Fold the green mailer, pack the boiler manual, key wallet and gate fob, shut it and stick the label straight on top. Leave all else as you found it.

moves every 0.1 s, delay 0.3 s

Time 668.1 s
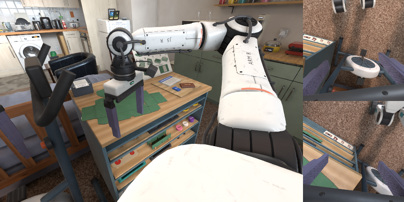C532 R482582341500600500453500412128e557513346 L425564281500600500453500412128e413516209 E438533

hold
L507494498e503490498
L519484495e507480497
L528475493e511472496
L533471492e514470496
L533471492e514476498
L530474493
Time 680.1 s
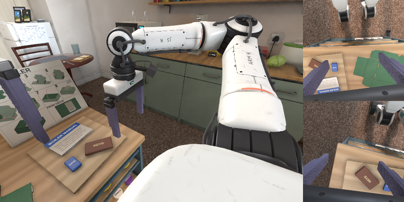C532 R482582341500600500453500412128e557513346 L445547275500600500453500412128e421499207 E438533

E536506
E568511
E600517
E625521
E640523
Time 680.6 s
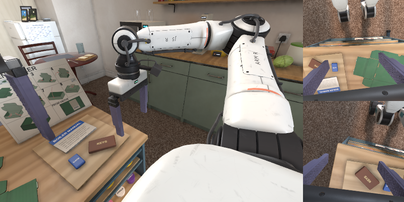C533 R488581342500600500448500415128e563512343 L448546278500600500448500414128e421499211 E441533

E644524
E636522
E616519
E586514
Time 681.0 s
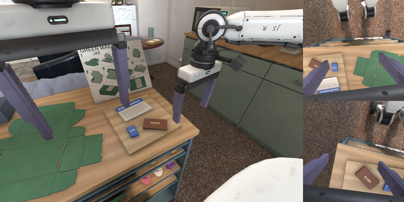C538 R553579331500600500410500457128e616510291 L484544300500600500410500457128e425497259 E474539

E551509
hold
hold
hold
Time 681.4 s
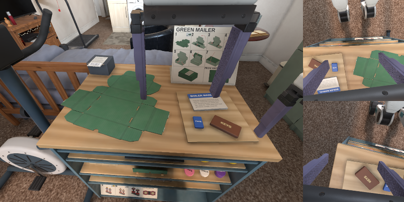C543 R595578296500600500400500504128e633508231 L520542300500600500400500504128e448495292 E502543

hold
hold
hold
hold
L501500499499500499500
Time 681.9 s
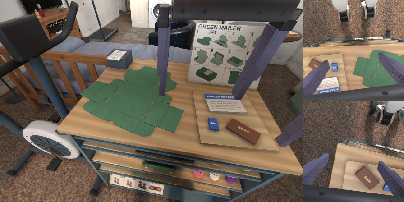C544 R599577291500600500400500509128e633508224 L524542299500600500400500509128e451495294 E505544

L503501497498500498500
L506503494496499496500
L509503491493499493500e493504504
L511502488490499491500e490505504
L514501485488497489500e489508506
L518500483485496487500e487512508
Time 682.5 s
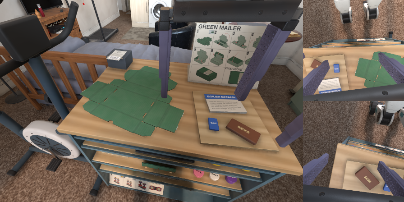C544 R599577291500600500400500509128e633508224 L526543297505600495400505508128e450497296 E505544

L520495481483495485500e485513508
L521490480481494483500e482515508
L522484480478492482500e480518509
L522477483475490481500e478520509
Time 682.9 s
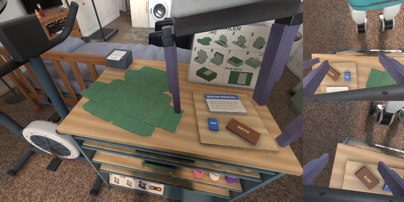C544 R599577291500600500400500509128e633508224 L531544291520596479402521502128e446500298 E505544

L522469488472487480500e476522508
L520462495470485480500e476525507
L517456505468483480500e474526505
L513453518465481481500e472527503
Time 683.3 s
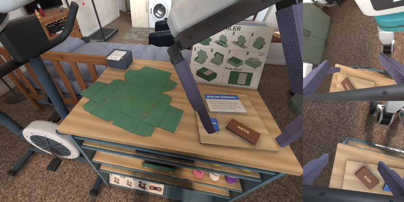C544 R599577291500600500400500509128e633508224 L542535282552571452415546475128e435509302 E505544

L507453532463478482500e470528501
L500456547461476484500e470530499
L493463561458475486500e472530497
L485474574456475487500e471531494
